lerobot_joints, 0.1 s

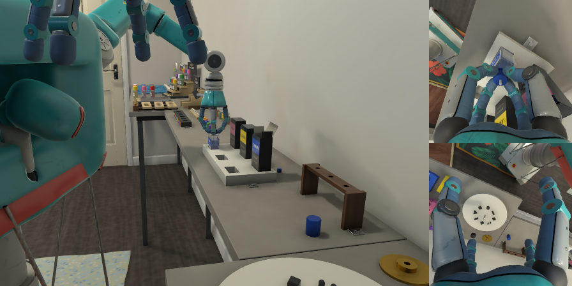R joints 104 56 -55 121 123 -102 5, 294 -140 324, 0 0 -100, 0 100 0, 126, tips 0 -73 123, 72 0 123, 0 72 123, -72 0 123. L joints 36 119 -69 102 -65 57 86, 264 633 87, 0 -1 -100, -11 99 -1, 15, tips 0 14 123, 14 0 122, 0 -14 123, -15 0 123. Torso joints 469. Base. Camera 424 -423 321, -14 96 -25, 99 15 1
{"right_j1.pos": 104.1, "right_j2.pos": 55.9, "right_j3.pos": -55.3, "right_j4.pos": 121.1, "right_j5.pos": 123.3, "right_j6.pos": -101.7, "right_j7.pos": 4.6, "right_grip.pos": 100, "right_thumb_x.pos": 0.0, "right_thumb_y.pos": -72.6, "right_thumb_z.pos": 123.2, "right_index_x.pos": 72.4, "right_index_y.pos": 0.0, "right_index_z.pos": 123.3, "right_middle_x.pos": 0.0, "right_middle_y.pos": 72.4, "right_middle_z.pos": 123.3, "right_ring_x.pos": -72.4, "right_ring_y.pos": 0.0, "right_ring_z.pos": 123.3, "left_j1.pos": 36.4, "left_j2.pos": 119.2, "left_j3.pos": -69.3, "left_j4.pos": 102.4, "left_j5.pos": -65.0, "left_j6.pos": 56.8, "left_j7.pos": 86.2, "left_grip.pos": 12, "left_thumb_x.pos": 0.0, "left_thumb_y.pos": 14.0, "left_thumb_z.pos": 122.9, "left_index_x.pos": 13.8, "left_index_y.pos": 0.0, "left_index_z.pos": 122.5, "left_middle_x.pos": 0.0, "left_middle_y.pos": -14.4, "left_middle_z.pos": 122.9, "left_ring_x.pos": -15.0, "left_ring_y.pos": 0.0, "left_ring_z.pos": 122.6, "t1.pos": 468.8, "forward.pos": 0.0, "left.pos": 0.0, "turn_left.pos": 0.0}

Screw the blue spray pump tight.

{"right_j1.pos": 104.1, "right_j2.pos": 55.9, "right_j3.pos": -55.3, "right_j4.pos": 121.1, "right_j5.pos": 123.3, "right_j6.pos": -101.7, "right_j7.pos": 4.6, "right_grip.pos": 100, "right_thumb_x.pos": 0.0, "right_thumb_y.pos": -72.5, "right_thumb_z.pos": 123.2, "right_index_x.pos": 72.3, "right_index_y.pos": 0.0, "right_index_z.pos": 123.3, "right_middle_x.pos": 0.0, "right_middle_y.pos": 72.3, "right_middle_z.pos": 123.3, "right_ring_x.pos": -72.3, "right_ring_y.pos": 0.0, "right_ring_z.pos": 123.3, "left_j1.pos": 36.9, "left_j2.pos": 119.4, "left_j3.pos": -69.7, "left_j4.pos": 102.9, "left_j5.pos": -65.5, "left_j6.pos": 56.6, "left_j7.pos": 59.7, "left_grip.pos": 0, "left_thumb_x.pos": 0.0, "left_thumb_y.pos": -3.0, "left_thumb_z.pos": 112.6, "left_index_x.pos": -8.9, "left_index_y.pos": 0.0, "left_index_z.pos": 107.6, "left_middle_x.pos": 0.0, "left_middle_y.pos": 10.4, "left_middle_z.pos": 107.4, "left_ring_x.pos": 6.9, "left_ring_y.pos": 0.0, "left_ring_z.pos": 108.7, "t1.pos": 468.8, "forward.pos": 0.0, "left.pos": 0.0, "turn_left.pos": 0.0}
